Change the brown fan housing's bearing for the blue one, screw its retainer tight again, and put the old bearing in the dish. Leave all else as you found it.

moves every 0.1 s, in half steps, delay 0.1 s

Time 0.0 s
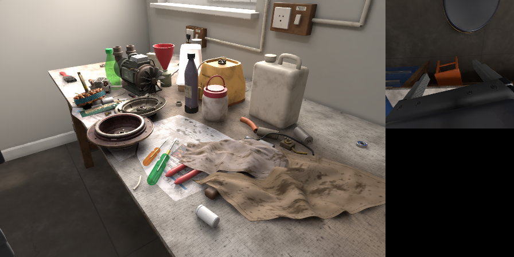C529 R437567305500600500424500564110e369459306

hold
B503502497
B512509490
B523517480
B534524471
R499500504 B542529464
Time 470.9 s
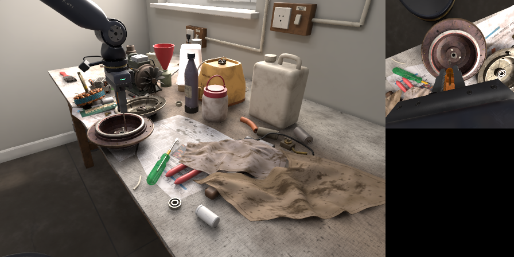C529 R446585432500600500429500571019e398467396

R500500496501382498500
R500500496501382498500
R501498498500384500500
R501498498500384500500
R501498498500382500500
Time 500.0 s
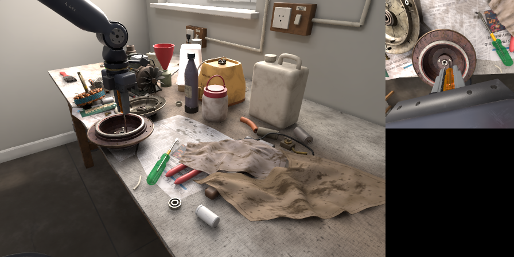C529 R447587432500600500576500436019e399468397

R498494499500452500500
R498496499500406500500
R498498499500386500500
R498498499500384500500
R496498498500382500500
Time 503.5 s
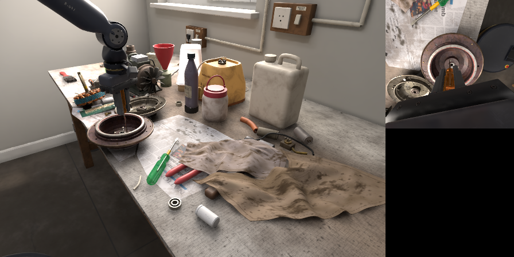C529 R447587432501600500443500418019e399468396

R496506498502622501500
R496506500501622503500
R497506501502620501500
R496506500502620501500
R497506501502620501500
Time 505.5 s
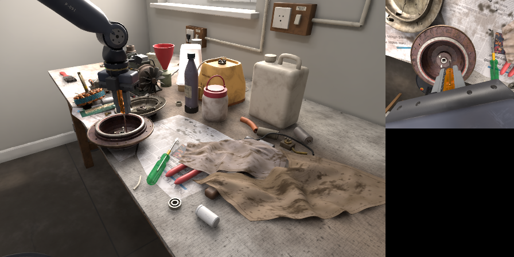C529 R447587432500600500588500452019e399468397

hold
R499506497500506500500
hold
hold
R499500497
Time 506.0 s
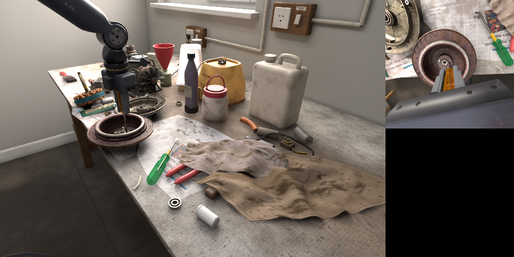C529 R447587432500600500576500435019e399468397

R499494497500492500500
R499494497500450500500
R498496499500406500500
R498498499500386500500
R498498499500384500500
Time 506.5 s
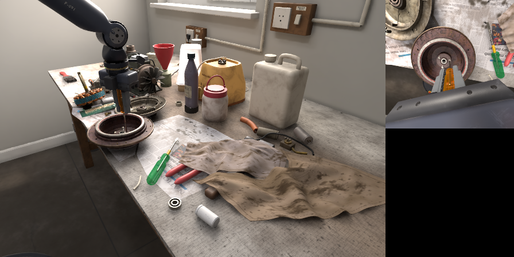C529 R447587432500600500598500478019e399468397

R496498498500384500500
R496498498500382500500
R498498499502382501500
R499498497502382501500
R499498497500382500500
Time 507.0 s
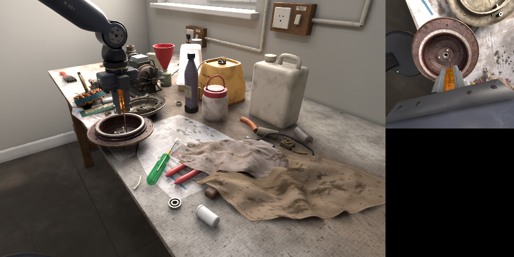C529 R446587432500600500571500570019e399468397

R497498496501384498500
R497498496500382500500
R499498497500382500500
R501498498500382500500
R500498496501382498500
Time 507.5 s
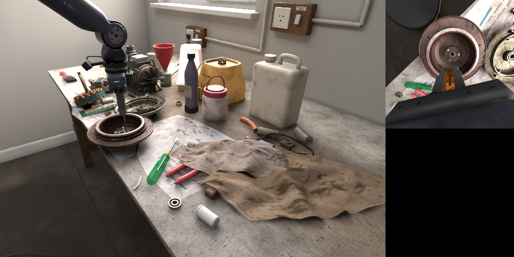C529 R446587432500600500468500595019e399467396

R500498496501382498500
R499498497500382500500
R501498498498382499500
R501498498500384500500
R500498500500382500500
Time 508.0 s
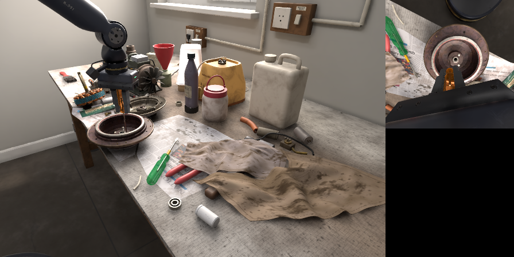C529 R446587432500600500400500501019e399467396

R501498498500380500500
R499500497501382498500
R499500497501384498500
R500498500500382500500
R500498500500382500500
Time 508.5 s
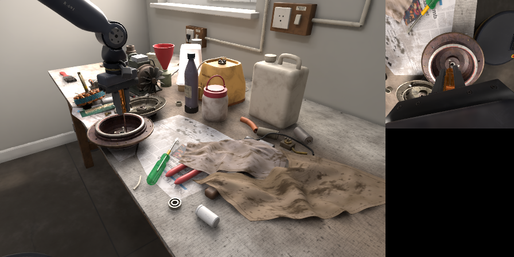C529 R446587431500600500456500410019e399468396

R500498500500382500500
R498498499500390500500
R498504499500430500500
R498508499500484500500
R499506497500546500500
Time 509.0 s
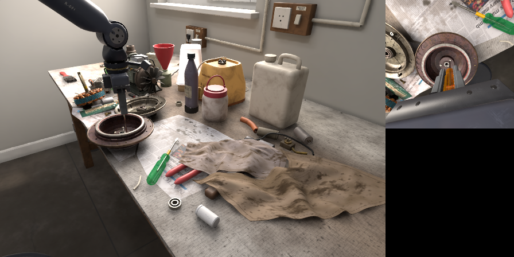C529 R447587432500600500539500408019e399468397

R499506497501594498500
R499506497503616499500
R499506497502622501500
R499506497500620500500
R499506497500622500500
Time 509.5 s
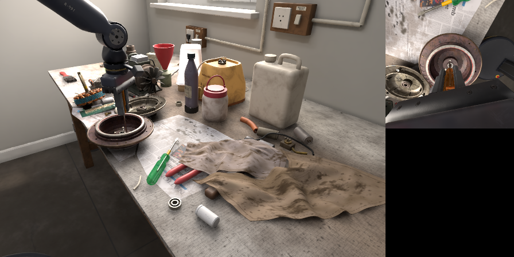C529 R447587432500600500451500413019e399468396

R497506496500620500500
R496506498500620500500
R496506498500620500500
R496506498502622501500
R498506499502622501500
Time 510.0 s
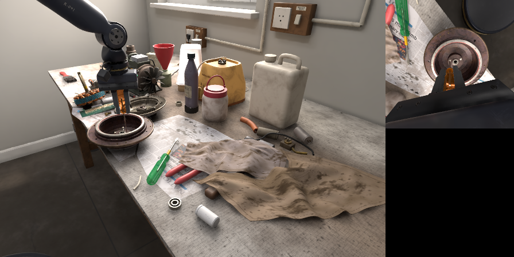C529 R446587432501600500400501494019e399468397

R498506499502622501500
R497506501502620501500
R497506501502620501500
R497506501502620501500
R498506499502620501500
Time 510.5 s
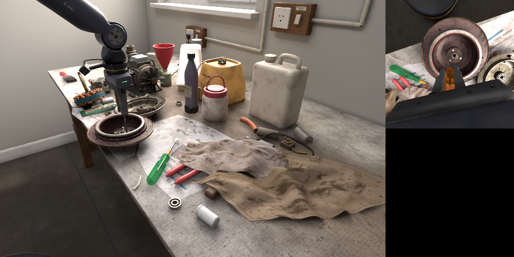C529 R446587432500600500461500592019e399468397

R500506500502622501500
R500506500502620501500
R500506500500620500500
R500506500500620500500
R500506500500620500500
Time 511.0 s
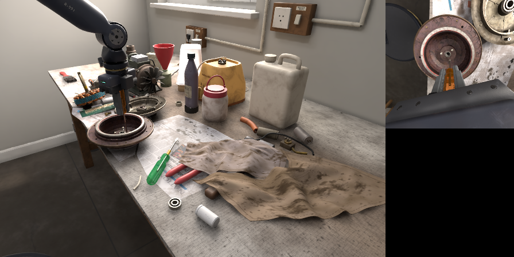C529 R446587432500600500566500575019e399468397

R500506500501622498500
R500506500501622498500
R501506498503620499500
R501506498503620499500
R501506498500614500500
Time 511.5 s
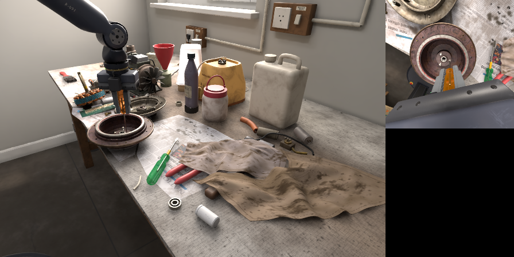C529 R447587432500600500599500484019e399468397

R501506498500570500500
R499506497501526498500
hold
hold
R500500500
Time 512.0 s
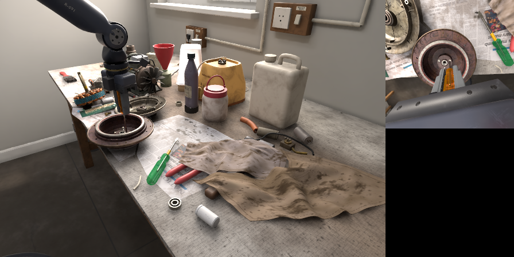C529 R447588432500600500576500435019e399468397

R500494500500492500500
R498494499500452500500
R498496499500406500500
R498498499500386500500
R498498499500382500500
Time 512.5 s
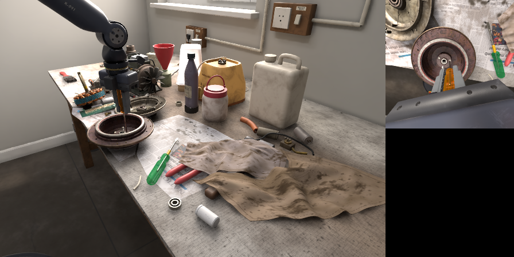C529 R447587432500600500594500467019e399468397

R496498498500382500500
R497498496500382500500
R499498497500382500500
R499498497500382500500
R497498496500382500500
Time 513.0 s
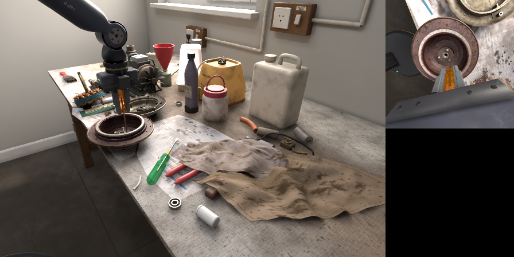C529 R446587432500600500562500578019e399468397

R497498496500382500500
R499498497500384500500
R499498497500382500500
R499498497500382500500
R499498497500382500500
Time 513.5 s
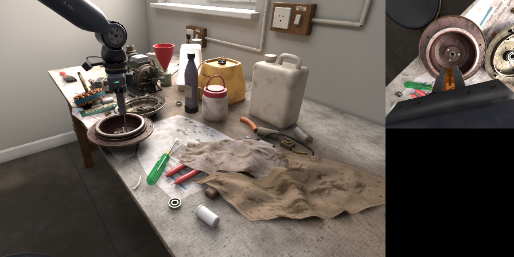C529 R446587432500600500457500590019e399467396

R501498498500382500500
R502498496500382500500
R500498496500382500500
R499498497500382500500
R500498500500380500500
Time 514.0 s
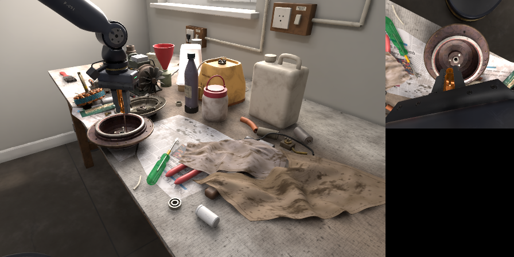C529 R446587431500600500401500512019e399467396

R501498498501382498500
R501498498501382498500
R499498497500382500500
R498498499500382500500
R500498500500382500500
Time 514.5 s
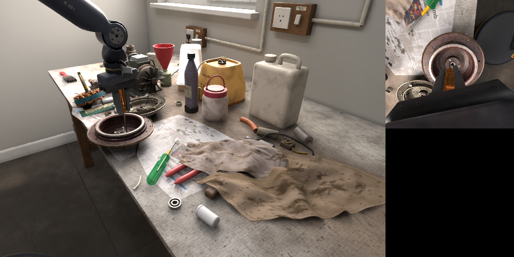C529 R447587431500600500456500410019e399467396

R500498500500382500500
R498500499500390500500
R498506499501432498500
R498510499500486500500
R499506497500546500500
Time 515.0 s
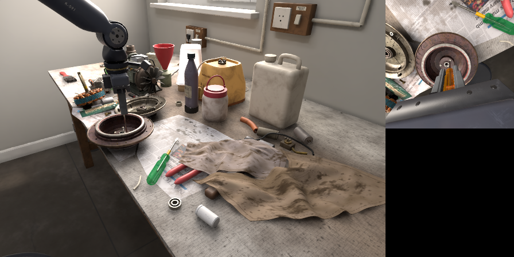C529 R447588432500600500539500408019e399468397

R497506496502594501500
R497504496502616501500
R497504496500620500500
R496506498500620500500
R496506498502620501500
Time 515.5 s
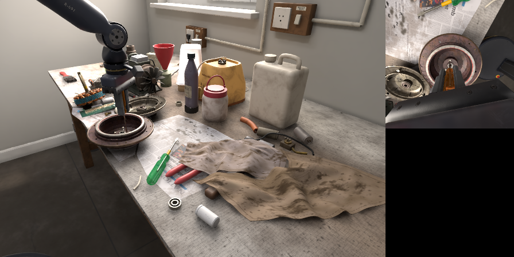C529 R447588431501600500451500413019e399468397

R498506499501620503500
R498506499501620503500
R496506498502622501500
R496506498503620499500
R497506501502620501500
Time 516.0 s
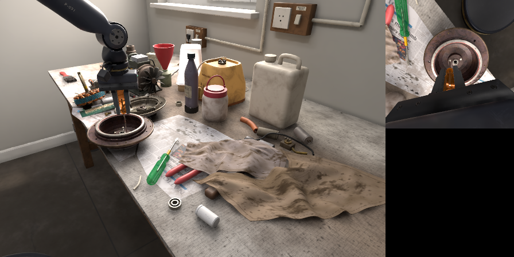C529 R446588431500600500400500494019e399468396

R497506501502622501500
R497506501502620501500
R499506502502620501500
R499504502502620501500
R499504502502620501500
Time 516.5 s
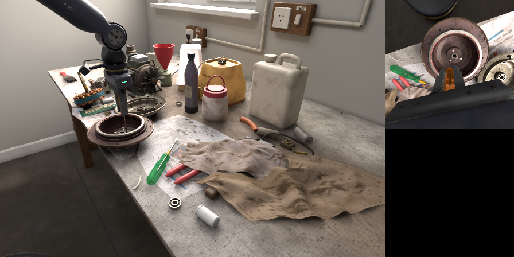C529 R446588432500600500461500592019e399468397

R499504502503622499500
R499504502501620498500
R500506500500620500500
R502506501502622501500
R501506498503620499500
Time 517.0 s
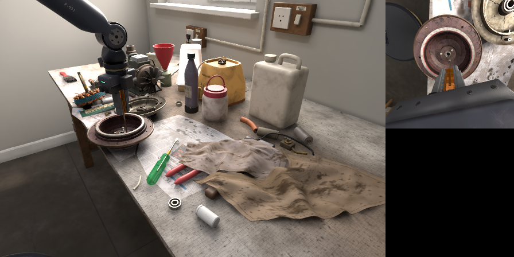C529 R446588432500600500566501575019e399468397

R500506500501620498500
R501506498501620498500
R501506498500620500500
R501504498502622501500
R499504497500612500500
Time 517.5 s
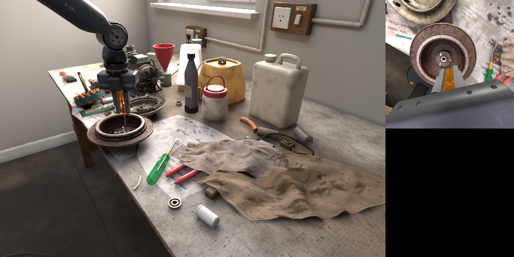C529 R447588432500600500596500473019e399468397

R499504497500570500500
R499504497500528500500
hold
hold
R499500497
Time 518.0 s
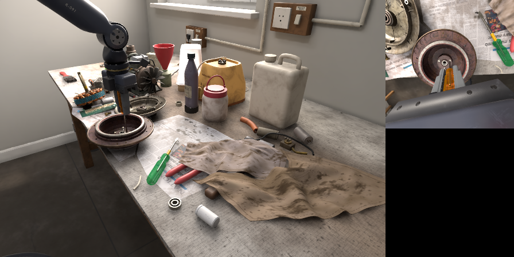C529 R447588432500600500576500436019e399468397

R499494497500492500500
R498494499501452498500
R498496499501408498500
R498498499500386500500
R498498499500380500500
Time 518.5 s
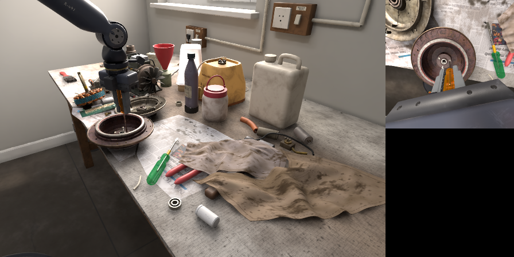C529 R447587432500600500597500478019e399468397

R496498498500382500500
R496498498500382500500
R499498497500382500500
R499498497500382500500
R497498496500382500500
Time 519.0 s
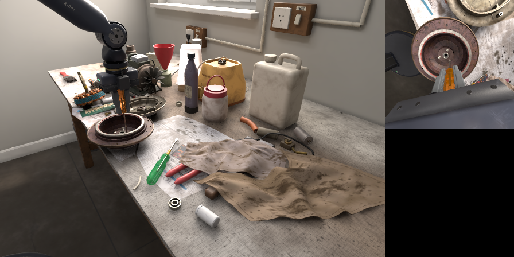C529 R446587432500600500571500571019e399468397

R497498496500382500500
R499498497500382500500
R499498497500382500500
R499498497500382500500
R499498497500382500500
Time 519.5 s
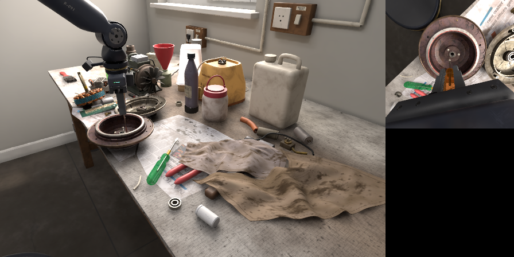C529 R446587432500600500457500590019e399468396

R499498497500382500500
R499498497501382498500
R501498498501382498500
R502498496500382500500
R502498496500382500500
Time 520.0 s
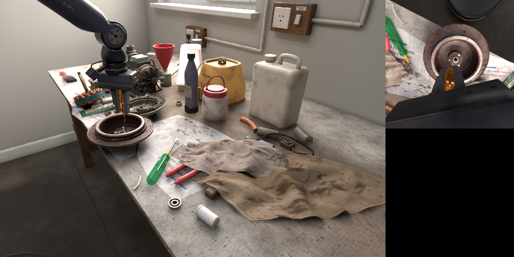C529 R446587432500600500400500501019e399467396

R501498498500382500500
R500498500500382500500
R500500500500382500500
R498500499501380498500
R498498499501382498500
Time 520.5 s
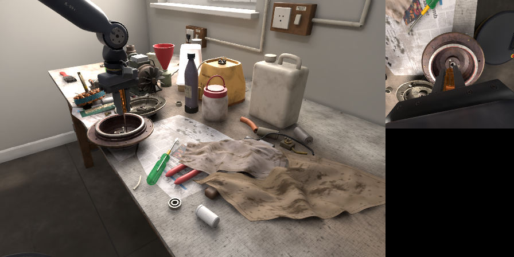C529 R447587432500600500456500410019e399468396

R498496499500382500500
R500498500500390500500
R498504499500432500500
R499510497500486500500
R499506497500546500500
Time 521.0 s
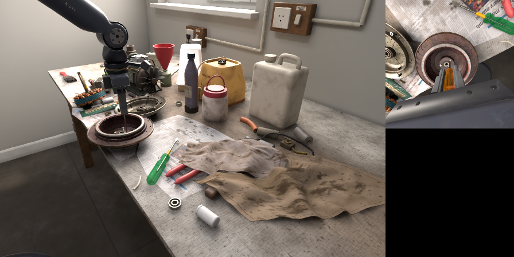C529 R447588432500600500539500408019e399468397

R500506496500594500500
R500506496500614500500
R497506496500620500500
R497506496500620500500
R497506496500620500500
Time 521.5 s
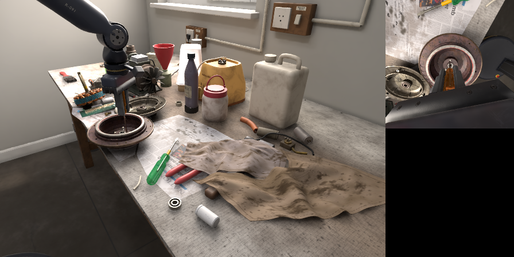C529 R447588432500600500451500413019e399468396

R497506496500620500500
R496506498500622500500
R496506498500620500500
R496506500502620501500
R496506500502620501500
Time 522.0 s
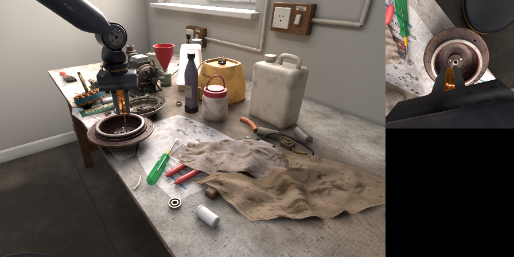C529 R446588431501600500400501506019e399468397

R497506501502620501500
R497506501502620501500
R497506501502620501500
R497506501502622501500
R498506499502620501500
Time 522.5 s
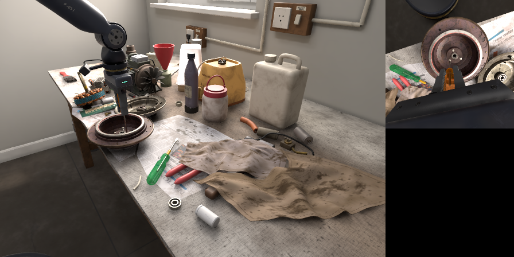C529 R446588432501600499451501587019e399468397

R500506500502620501500
R500506500502620501500
R499506502503622499500
R499506502503620499500
R500506500503620499500
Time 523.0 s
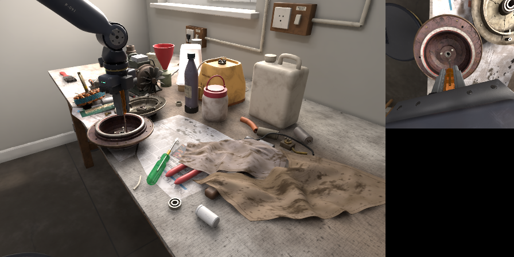C529 R446588432500600500558500582019e399468397

R500506500502620501500
R501506498500622500500
R501506498500620500500
R499506497501620498500
R499506497501612498500
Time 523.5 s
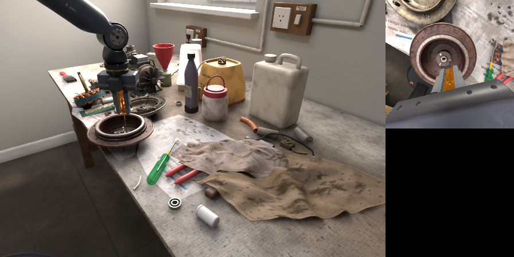C529 R447588432500600500596500473019e399468397

R499506497500572500500
hold
hold
hold
R498500499
R498494499500494500500
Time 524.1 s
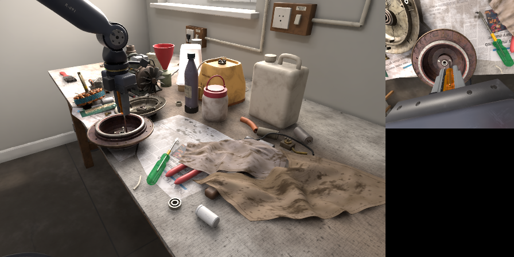C529 R447588432500600500577500436019e399468397

R498494499500452500500
R499496497500406500500
R498498499500386500500
R498498499500382500500
R498498499502384501500
